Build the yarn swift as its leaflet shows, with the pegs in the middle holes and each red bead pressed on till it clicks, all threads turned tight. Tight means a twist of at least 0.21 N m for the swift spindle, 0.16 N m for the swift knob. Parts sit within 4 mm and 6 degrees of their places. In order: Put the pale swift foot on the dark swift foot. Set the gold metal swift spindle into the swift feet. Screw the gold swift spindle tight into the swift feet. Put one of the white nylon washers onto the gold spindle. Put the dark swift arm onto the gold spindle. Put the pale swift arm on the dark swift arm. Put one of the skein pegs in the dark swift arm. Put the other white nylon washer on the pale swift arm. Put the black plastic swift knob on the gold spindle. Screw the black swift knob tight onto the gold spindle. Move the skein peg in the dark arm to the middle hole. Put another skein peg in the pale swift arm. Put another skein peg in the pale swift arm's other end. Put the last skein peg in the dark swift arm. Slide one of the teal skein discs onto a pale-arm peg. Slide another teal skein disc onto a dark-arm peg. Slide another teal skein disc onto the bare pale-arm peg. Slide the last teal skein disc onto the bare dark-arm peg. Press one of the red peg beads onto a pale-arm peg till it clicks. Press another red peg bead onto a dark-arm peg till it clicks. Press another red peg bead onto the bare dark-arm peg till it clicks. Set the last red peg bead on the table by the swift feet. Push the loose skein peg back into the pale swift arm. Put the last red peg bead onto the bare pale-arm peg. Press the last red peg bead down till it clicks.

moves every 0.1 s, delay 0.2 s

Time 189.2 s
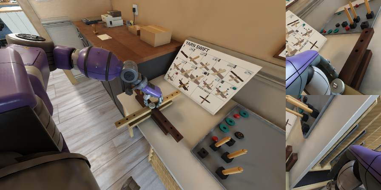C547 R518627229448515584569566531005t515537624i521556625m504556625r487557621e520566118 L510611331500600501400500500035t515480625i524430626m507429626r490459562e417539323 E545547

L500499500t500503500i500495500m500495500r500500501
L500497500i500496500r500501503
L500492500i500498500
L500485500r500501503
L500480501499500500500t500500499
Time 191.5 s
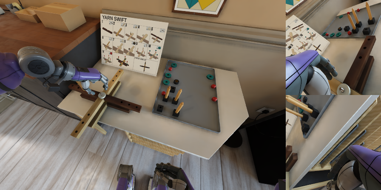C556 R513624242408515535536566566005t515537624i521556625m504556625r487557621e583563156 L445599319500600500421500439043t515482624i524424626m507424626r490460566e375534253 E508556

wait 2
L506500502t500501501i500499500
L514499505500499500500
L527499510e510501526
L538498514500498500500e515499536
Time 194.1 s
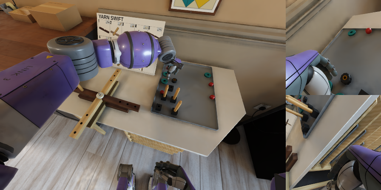C556 R513624243407515534535566567005t515537624i521556625m504556625r487557621e584563157 L541609353500600499432499426044t515483625i524424626m507424626r490460566e457547304 E507556

L504506504
L501502502
hold
L500501500
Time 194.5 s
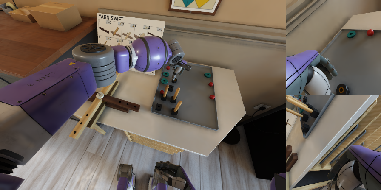C556 R513624243407515534535566567005t515537624i521556625m504556625r487557621e584563157 L548613356500600499433499426044t515483625i524424626m507424626r490460566e468550302 E507556

hold
hold
L500504500
L500509500
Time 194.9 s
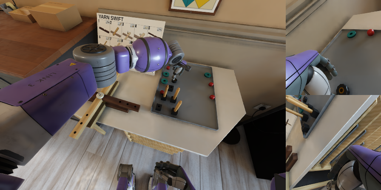C556 R513624243407515534535566567005t515537624i521556625m504556625r487557621e584563157 L548613356500600500433500426044t515483625i524424626m507424626r490460566e468550302 E507556

L500518500
L499524501t500498500i500502500m499501500
L499521500t501494499i500504499m499503499
L500513500t500497500i500502500m500502500
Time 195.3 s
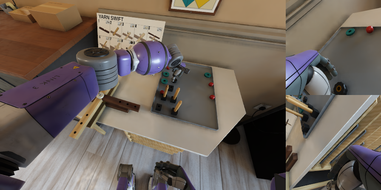C556 R513624243407515534535566567005t515537624i521556625m504556625r487557621e584563157 L548619356500600500433500426044t515483625i524424626m507424626r490460566e469552301 E507556

Li500501500m500501500
L500502500
Lt500501500
Lt500497500i500504500m500503500
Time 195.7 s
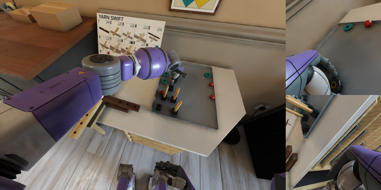C556 R513624243407515534535566567005t515537624i521556625m504556625r487557621e584563157 L548623356500600500433500426038t515480625i524426626m506426625r490460566e470556299 E507556

Lt500491500i500509500m500509500
Lt500496500i500504500m500504500
Lt500490498i499504499m500504499r500500499
Lt501485496i499506498m500506497r500500497
Lt501482495i499509498m500509497
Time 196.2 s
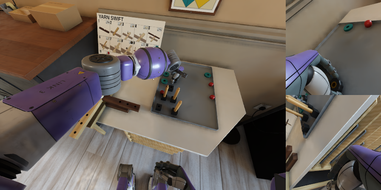C556 R513624243407515534535566567005t515537624i521556625m504556625r487557621e584563157 L548623356500600500433500426029t515476625i524432626m506432626r490460566e470556299 E507556

Li499509498r500500497
Lr500500497
hold
Lr500500497
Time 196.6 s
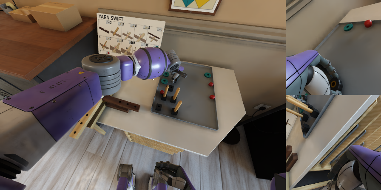C556 R513624243407515534535566567005t515537624i521556625m504556625r487557621e584563157 L548623356500600500433500426025t515473624i524433625m506432625r490460562e470556299 E507556

Lr500499497
L500499500
L500494500
L499486500r500499498e494490505
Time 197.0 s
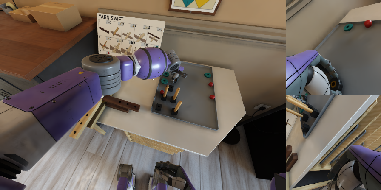C556 R513624243407515534535566567005t515537624i521556625m504556625r487557621e584563157 L548623356500600500433500426025t515473624i524433625m506432625r490459558e470556299 E507556

L493478498e483485509
L485472495e472483511
L472472490r499499499e457485511
L463476486e449485509
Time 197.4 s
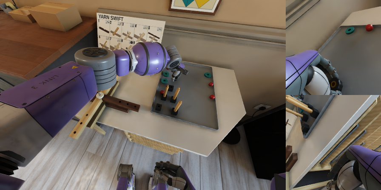C556 R513624243407515534535566567005t515537624i521556625m504556625r487557621e584563157 L546617355500600500433500426025t515473624i524433625m506432625r490458556e467552301 E507556

L456482484e445487505
L453485483e445489500
L451487482e446490496
L451487482
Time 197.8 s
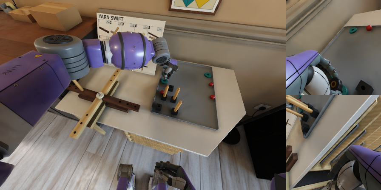C556 R513624243407515534535566567005t515537624i521556625m504556625r487557621e584563157 L531607350500600501433501426025t515473624i524433625m506432625r489457556e448546305 E507556

L450488481
L450489482
L449490482
L450491482e454490478
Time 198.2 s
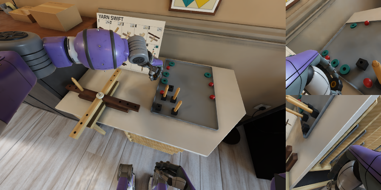C556 R513624243407515534535566567005t515537624i521556625m504556625r487557621e584563157 L510602342500600501433501426025t515473624i524433625m506432625r489457556e426543302 E507556

L449491481e454488474
L449492481e455488470
L449494481
L449494482
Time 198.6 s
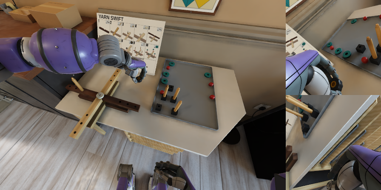C556 R513624243407515534535566567005t515537624i521556625m504556625r487557621e584563157 L490598334500600501433501426025t515473624i524433625m506432625r489457556e406539292 E507556

L449495482
L450496482499500501500
L449498481
L451498482499500500500
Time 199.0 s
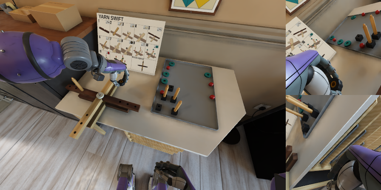C556 R513624243407515534535566567005t515537624i521556625m504556625r487557621e584563157 L469596327500600500433500426025t515473624i524433625m506432625r489457556e388536277 E507556

L454501484
L461504486
L474506490
L486506494
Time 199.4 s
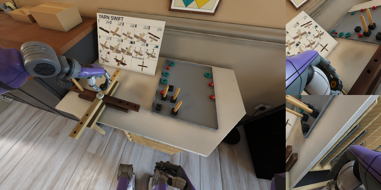C556 R513624243407515534535566567005t515537624i521556625m504556625r487557621e584563157 L450596320500600500433500425025t515473624i524433625m506432625r489457556e377534258 E507556

L494504498
hold
hold
hold
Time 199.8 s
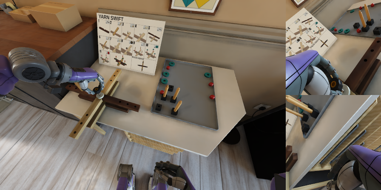C556 R513624243407515534535566567005t515537624i521556625m504556625r487557621e584563157 L444598317500600500433500426025t515473624i524433625m506432625r489457556e374533250 E507556

L500503500
L500505501499500500500
L499508500
L500510500499500500500
L500510500
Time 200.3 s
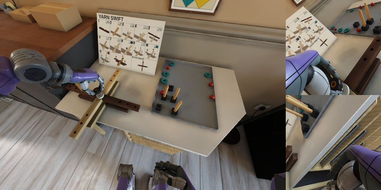C556 R513624243407515534535566567005t515537624i521556625m504556625r487557621e584563157 L444599318500600499433499426025t515473624i524433625m506432625r489457556e374534251 E507556

L500507500
L500506500
L500506500
L500505500
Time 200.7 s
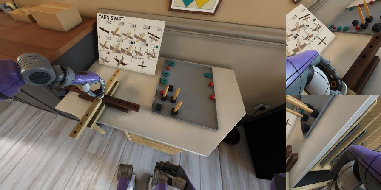C556 R513624243407515534535566567005t515537624i521556625m504556625r487557621e584563157 L444603317500600498433498426025t515473624i524433625m506432625r489457556e375535252 E507556

L500504500
hold
hold
R492498504499499502500 L499502500501506500500t502480494i499510497m499510496
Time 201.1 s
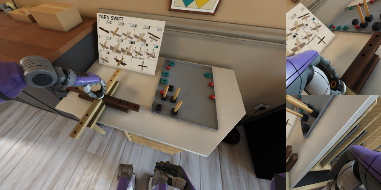C556 R513624243407515534535566567005t515537624i521556625m504556625r487557621e584563157 L444604318500600498433499426025t515473624i524433625m506432625r489457556e375535252 E507556

R482495508498497505500 L499502500501513500500t504469488i498515495m499515494r500500501
R474492512497496507500e489521506 L499502500501524500500t504466486i498517494m499517493
R471490514497495507500e485524506 L499503500500532500500t503466486i498518494m500517493
R468488515496494508500e482527508 L499503500500538500500
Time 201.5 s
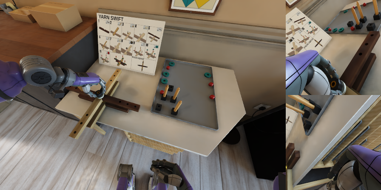C556 R508622245406511531530569566005t515537624i521556625m504556625r487557621e583566158 L444605318500600500425500434024t516472624i524434625m506433625r489457556e375535252 E507556

R464485518496492508500 L499503500500544500500r500500499e510501525
R460482522495490508500 L499503500499551500500
R458478525495489506500 L499502500499555500500
R459475528495488503500 L499502500499556500500
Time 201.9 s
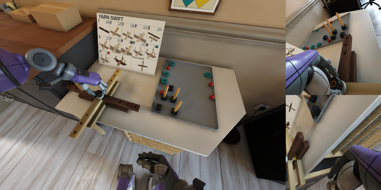C556 R494617251402502522516575564005t515537624i521556625m504556625r487557621e575577161 L444605318500600501401500484023t516472624i525434625m506433625r489457556e377535258 E507556

R463473531496488499500 L499503501500556500500e529505542
R468471536497488496500e466545559 L500503501500557500500
R475470541499490492500e475542576 L500502501500558501500
R482471544502493488500e489533590 L499502501500557501500
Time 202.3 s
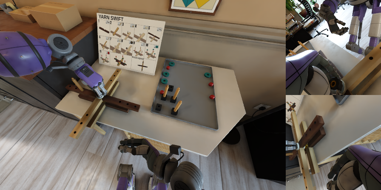C556 R478606262400500506503579561005t515537624i521556625m504556625r487557621e560594174 L444605318501600501419500559023t515472624i525434625m506433625r489457556e386538274 E507556

R487469546504495486500e498521601 L499502501500557501500
R490468545506497486500e504507604 L500502501500556501500
R489467542508498486500e505493603 L500502501500557501500
R487468536510497486500e505481596 L500502501500557501500t503473490i497514496m499514495
